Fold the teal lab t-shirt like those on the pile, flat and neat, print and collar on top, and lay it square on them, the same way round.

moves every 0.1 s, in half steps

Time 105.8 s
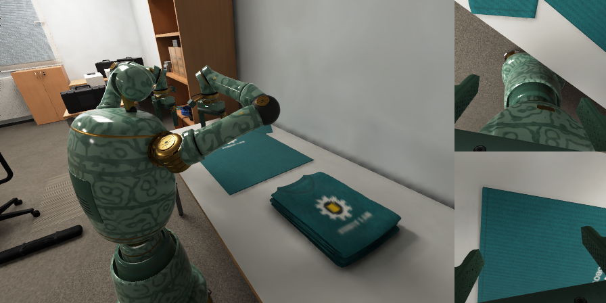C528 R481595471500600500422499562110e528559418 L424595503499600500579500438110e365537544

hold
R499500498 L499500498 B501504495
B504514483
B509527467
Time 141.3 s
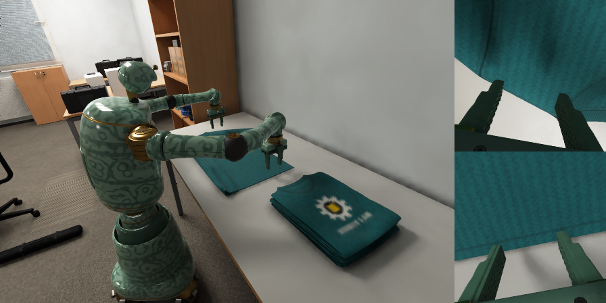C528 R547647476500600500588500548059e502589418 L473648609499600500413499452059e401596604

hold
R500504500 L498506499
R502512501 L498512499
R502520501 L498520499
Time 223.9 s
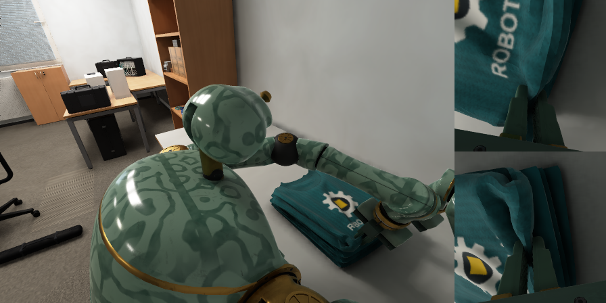C528 R614639379476587543542550424008e594606291 L586639361486594531546534418008e538578389

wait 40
R500496504 L496496503501500498500
R499490506 L494490503499502497500
R497484510 L492484509498502495500
R493478512 L490478513
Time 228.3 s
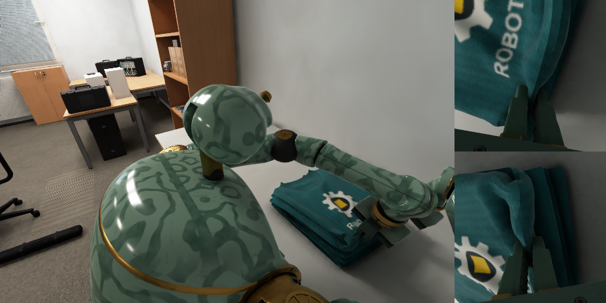C528 R614638380476587543542550424007e594605292 L585638362488594531545533417007e538576392

R491472516 L488472516500500496500
R489468519503500499500 L489468519498502495500
R487466518 L487466523498502495500
R486462520 L487464523498500495500
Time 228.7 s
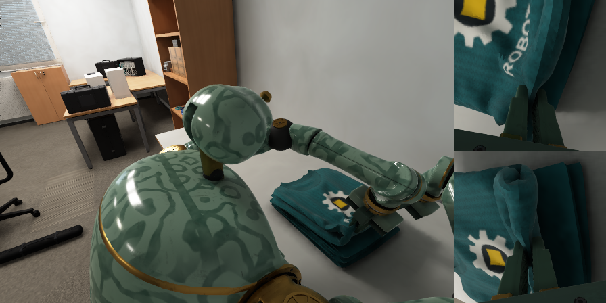C528 R612632383476586544542550425007e594602295 L583632366492595531546531417007e536570399

R487462518 L486462520498500495500
R487462518 L486462520498502495500
R487462518 L486462520498502495500
R487462518 L486462520498500495500
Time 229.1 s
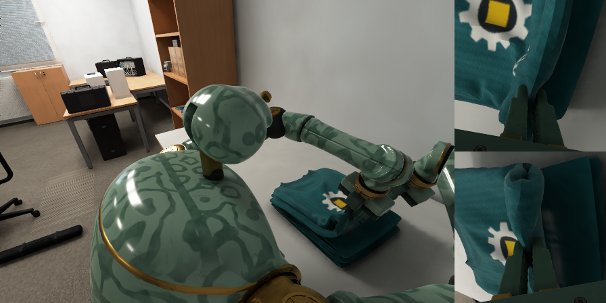C528 R609624387476586544542550425007e594597299 L580624370497595530546527416007e533564407

R487462518 L486462520500500496500e484476528
R488462516 L487462518500502496500e486480524
R488460516 L487462518500502496500
R487460515 L487460515498500495500
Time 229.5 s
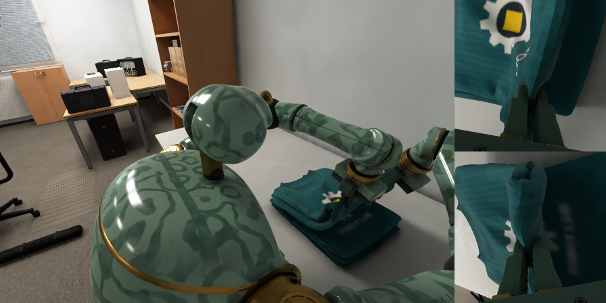C528 R607616391476586544542550425007e594592303 L578616374501596529547525415007e530559412

R487460515 L487460515498500495500
R487460515 L487460515
R488460514 L487460515499500497500
R486460513 L485460514498502495500
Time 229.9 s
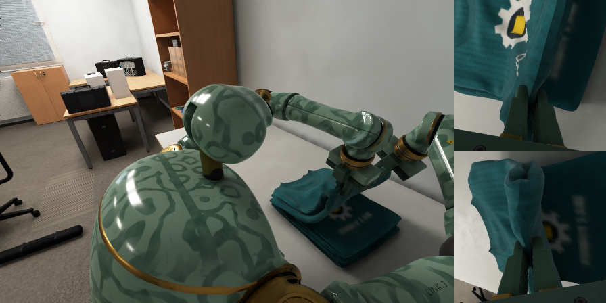C528 R604608394476586544542550425007e593587306 L575608377504596528547523415007e526553417

R486460513 L485460514498502495500
R486460513 L485458514500500496500
R486460513e493478521 L486460513500500496500
R487458511e492480523 L486460513500500496500
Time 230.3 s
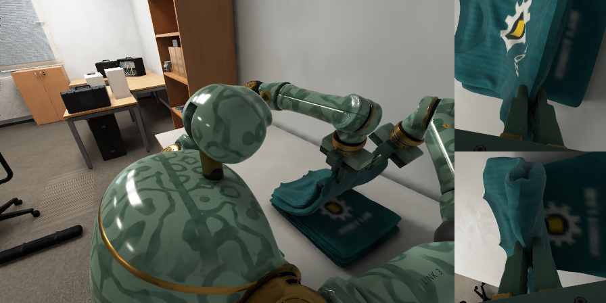C528 R602600397476586544542550425007e592582310 L572600380508596528547521414007e521548420

R487458511e492474518 L486458513497500496500
R487458511 L485458510497500496500
R487460511 L485458510500502496500e481484513
R487458511 L487460511500502496500
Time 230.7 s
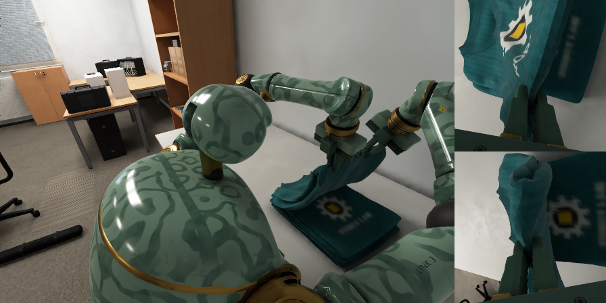C528 R599591400476586544542550425007e590576314 L569591383512596527547518414007e517543423

R487458511 L487460511498500495500
R485458510 L486458508498500495500
R486458508 L486458508500500496500
R486458508 L486458508500500496500
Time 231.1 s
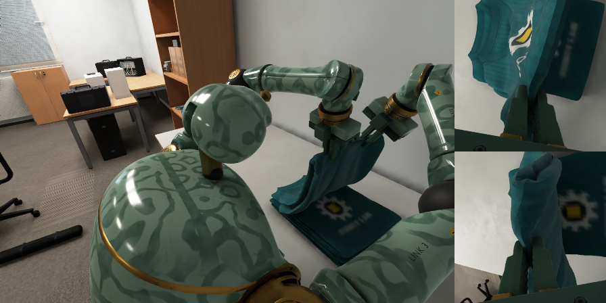C528 R597583402476586544542550424007e587569317 L567583385515595526548516414007e512539425

R486458508502500501500 L486458508498500495500
R486458508 L486456508498500495500
R484458507502500501500 L485458506498500495500
R485458506 L485458506500502496500
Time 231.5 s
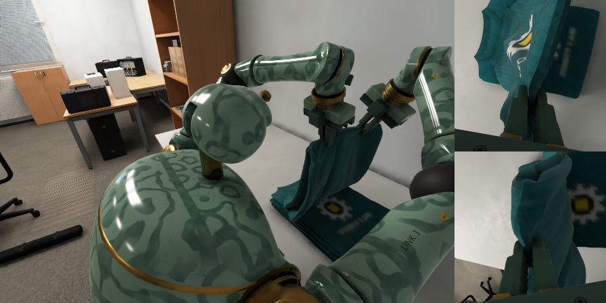C528 R594574403475586545542551425007e584563320 L564574387519595525548513413007e507535426

R485458506502500501500 L485458506501502494500
R485458506 L485458506499500493500e479486504
R485458506502500501500 L485460506498500495500e485490503
R488460505 L486460504498500495500
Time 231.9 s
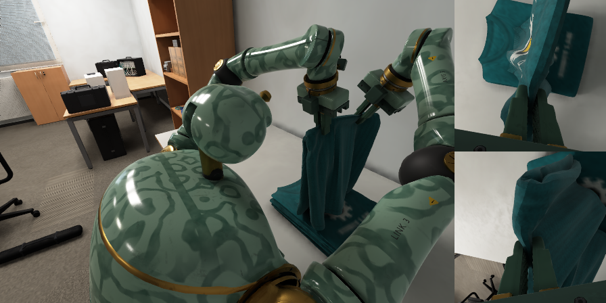C528 R591566405475585545541552425007e579557323 L562566388523594524548511413007e502532427

R489466503502500501500 L489466503
R489472503 L490472501499500497500
R494478503502500501500 L492478502499500497500
R495484502 L495484502
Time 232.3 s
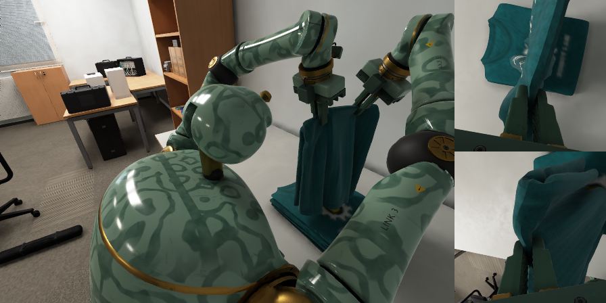C528 R589560405474585546541553426007e575552325 L560560389525594524548509413007e499529427

L496492500501500498500
R498496499
L498498499
hold
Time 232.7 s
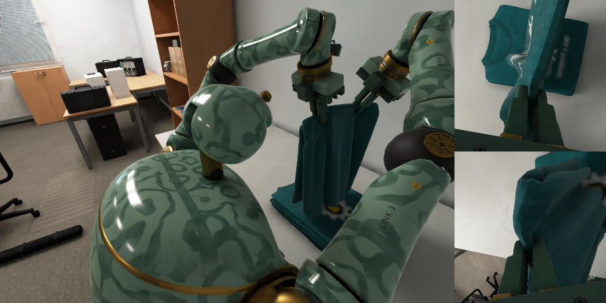C528 R589559406474585546541553426007e574551326 L559559389526594524548509413007e498529427

R498498499
hold
hold
hold
